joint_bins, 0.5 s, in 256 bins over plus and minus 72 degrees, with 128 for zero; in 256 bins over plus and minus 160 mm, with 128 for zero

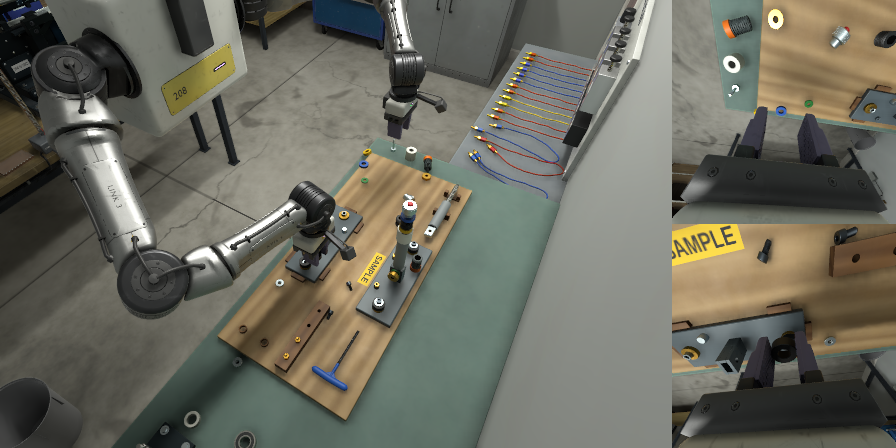R joints 57 31 -86 107 59 -86 77, 424 -93 94, -1 0 -100, -1 -100 0, 28. L joints 81 65 -102 116 77 -74 53, 432 326 183, 0 0 -100, -1 -100 0, 40. Torso joints 472. Base. Camera 754 -534 865, -33 54 -77, 86 51 -1

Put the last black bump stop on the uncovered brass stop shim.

128 101 128 117 126 119 142 45 128 128 128 128 128 128 128 109 128 128 128 128
